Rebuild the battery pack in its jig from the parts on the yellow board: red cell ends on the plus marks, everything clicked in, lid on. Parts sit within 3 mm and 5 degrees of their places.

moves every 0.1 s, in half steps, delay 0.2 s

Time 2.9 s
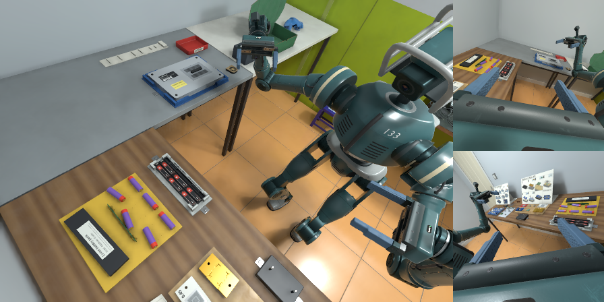C552 R539602419495522403401514508110e572657487 L591603305424517563563499577110e661662283

hold
Re506494512
Re517486529
Re524478539
Re526476537
Re523476533
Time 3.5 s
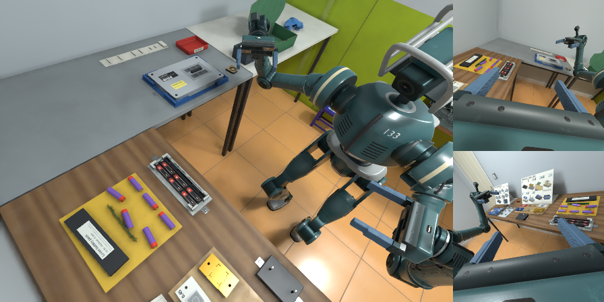C552 R539602419495522403401514508110e574655490 L591603305424517563563499577110e661662283

Re523474533
Re521474529
Re519476525
R501500498
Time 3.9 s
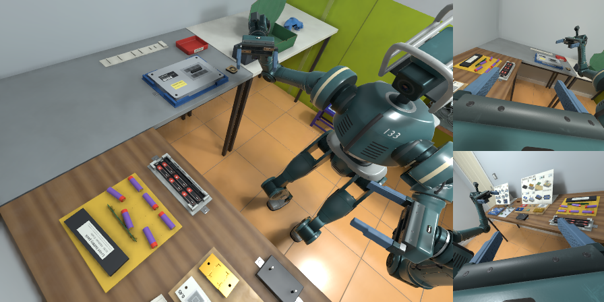C552 R539602419495522403401514509110e579650497 L591603305424517563563499577110e661662283

hold
hold
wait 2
B502498501
B506494502
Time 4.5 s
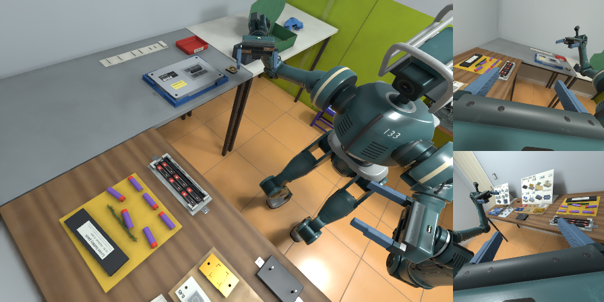C552 R539602419495522403401514509110e582647500 L591603305424517563563499577110e661662283

B511490503
B514486504
B518483505
B521479507
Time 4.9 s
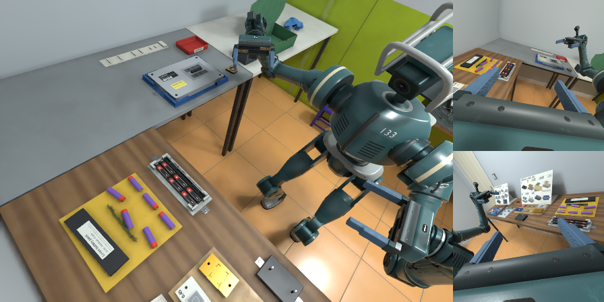C552 R535602418495522403401514508110e578647500 L587603306424517562563499578110e659662284

B525476508
B528474509
B531471509
B533469510
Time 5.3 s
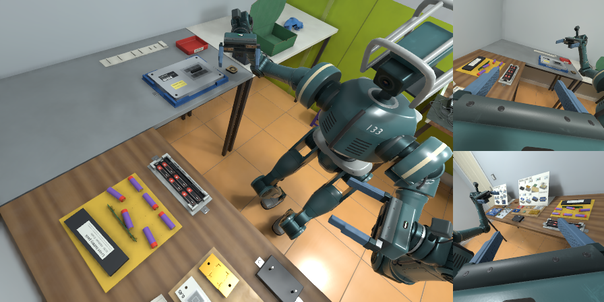C552 R522602418497522402401514506110e564647501 L576603306422517561561499579110e649662286

R499500502 B535466511
B537465511
B539463512
B540462512
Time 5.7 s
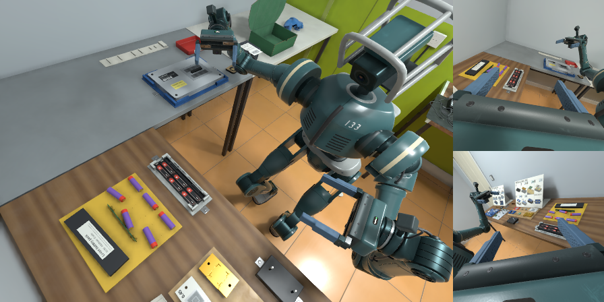C552 R502601417500522402401514503110e542647501 L560603307420517558559499581110e633662288

B541461512
B541461512
B541461513
B541461513
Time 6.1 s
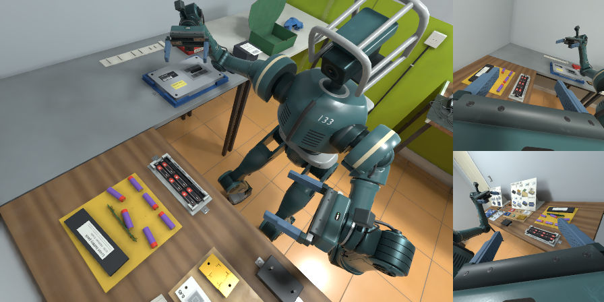C552 R478601415504522402401514499110e516647500 L540603307418517555556499583110e614662291

B541461513
B539462512
B538464511
B536466511
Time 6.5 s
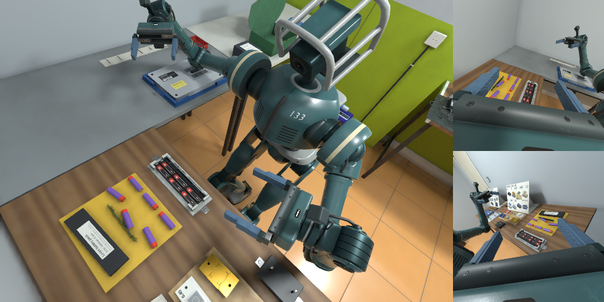C552 R454602411507522403401514496110e488647498 L520603306416517552553499585110e595662293

B534468511
B531470510
B529473508
B526476508
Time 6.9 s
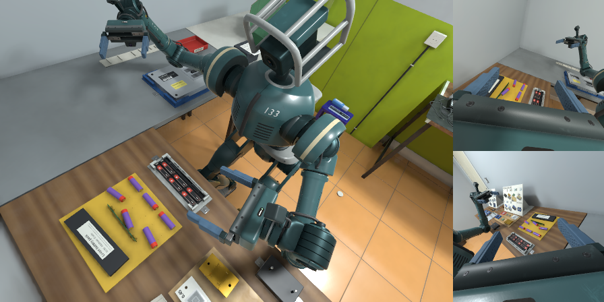C552 R433602408511522403401514492110e464647496 L502603304415517550550499587110e577662294

B522479507
B518482506
B515485504
B512488503
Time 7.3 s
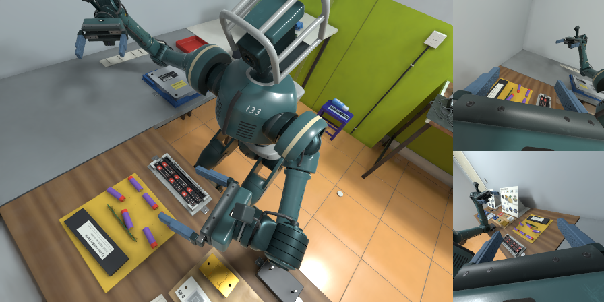C552 R419602405513522403401514490110e447647493 L490603303414517548548499588110e564662295

B508492502
hold
hold
hold
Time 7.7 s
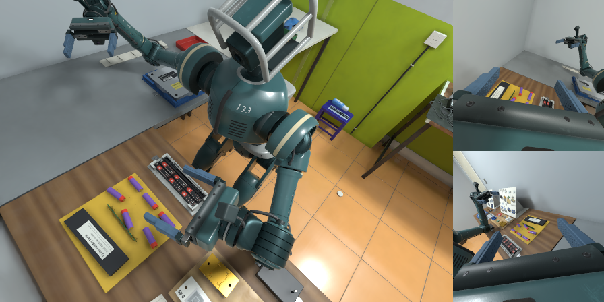C552 R412602404513522403402514489110e438647492 L485603303413517547547499588110e558662295

hold
hold
hold
Re493512485
Re486524474
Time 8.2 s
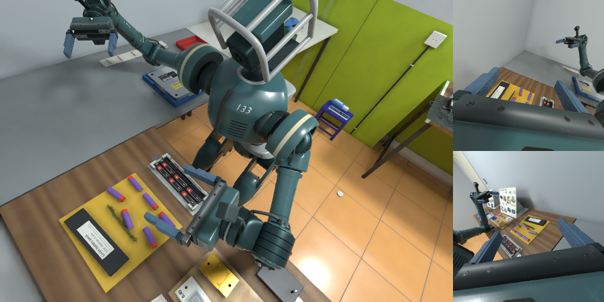C552 R413601404513522403402514490110e438647492 L485603303413517547547499588110e558662295

Re484526467
Re483526464
R499500502e482526459
Re482526456
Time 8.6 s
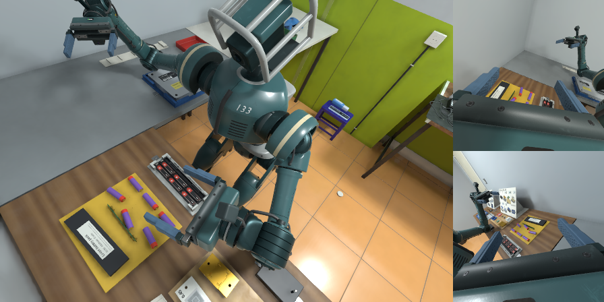C552 R413601404514522403402514489110e436651488 L485603303413517547547499588110e558662295

Re482524451
Re482524449
Re481522446
Re482520444
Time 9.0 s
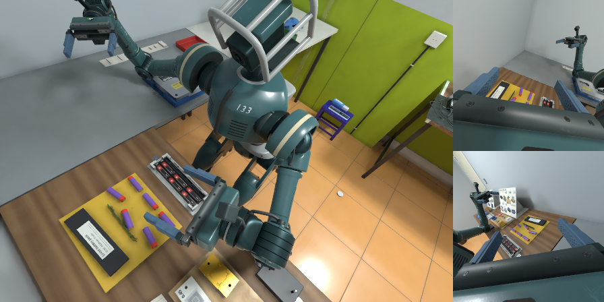C552 R413601404514522403402514489110e432656479 L485603303413517547547499588110e558662295

R502504494502504501463e488514453 L502500497
R509510484504508501500e498510479 L510500492
R518520466511516502500e504508501 L520500482
R527532446515526503500 L532500471
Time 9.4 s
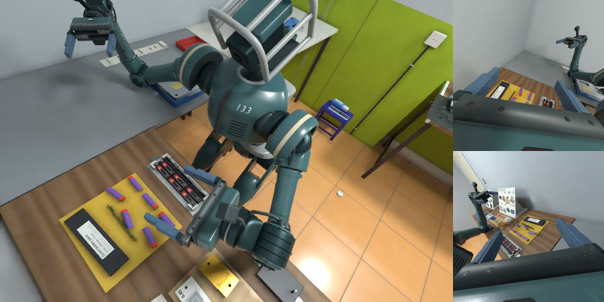C552 R413602403512523403401514491100e429660468 L485603302413517547547499588110e558662295

R536540430518532505500 L540500462
R542544422522536503500 L547500457
R538542427520534502500 L543498459
R532534439516528501500e480438522 L533500469
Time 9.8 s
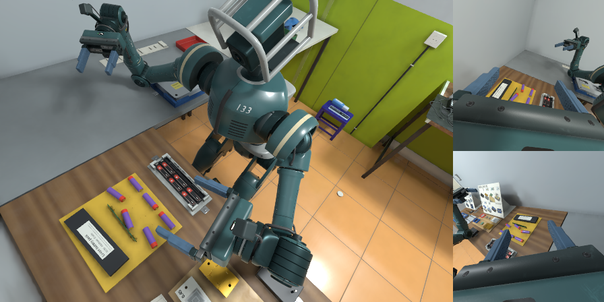C552 R419609391493534406401511511073e430661469 L492603296413517547547499588110e562661294

R528528449514522500500e474428514 L524500475
R526526452513522499500e472414510 L521500480
R523528455512522496500 L516498484
R521526459512520496500 L511500491
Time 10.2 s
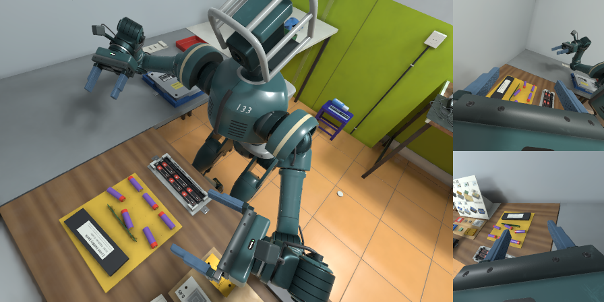C552 R426616378475546415406508532073e426648474 L499603289413517547547498588110e566660292

R521524459512520496500 L507502493
R525528449514522497500 L506502492
R534538433518528495500e471482344 L503500495
R542544422520534492500e483454338
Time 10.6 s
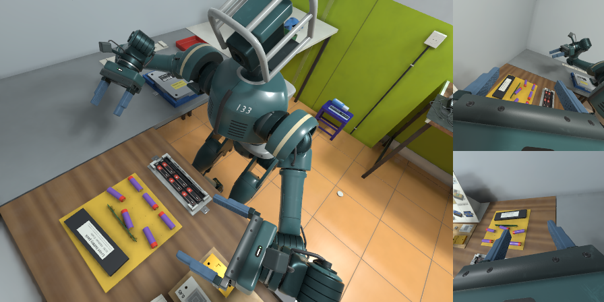C552 R431622369464554424412507547073e418638463 L501603287413517547547498588110e568659292

R545544420521536490500e499438346
R544546421520536489500e512434365
R545550420519534486500e525434379
R545552420517532485500e538434392
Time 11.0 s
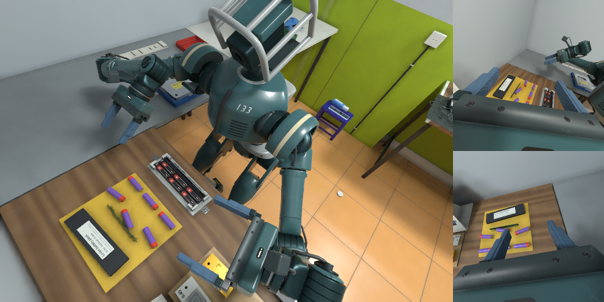C552 R439631352451566443426503567073e414630430 L501603287413517547547498588110e568659292

R544554421515528486500e543442406
R542558422511520488500e544450421
R540564423506514492500e544458433
R540570428505508493500e546466440
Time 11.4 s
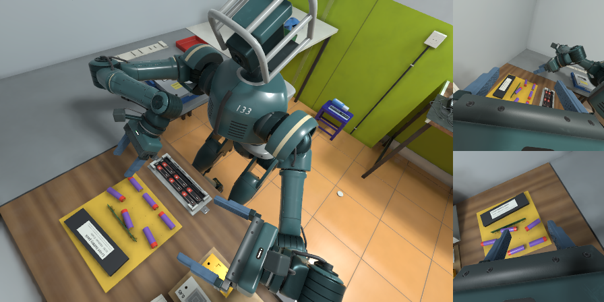C552 R448642335446576464444500583073e421617406 L501603286413517547547498588110e568659291

R538568431e543478447
R531558444e534502458
R523542463e523516470
R515526479e510516485
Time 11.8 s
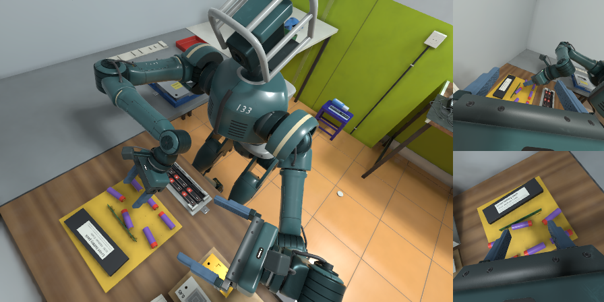C552 R455656320446578469449499586073e431609392 L501603286413517547547498588110e568659292

R507512490e502506497
hold
hold
hold
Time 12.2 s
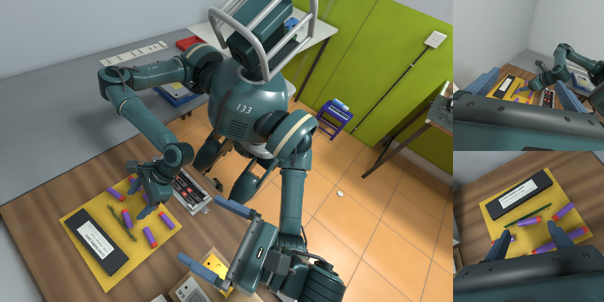C552 R458661316447579468448499585073e434611388 L501603287413517547547498588110e568659292

R495508497
R488518492501500498500
R477532487502498497500
R471540482
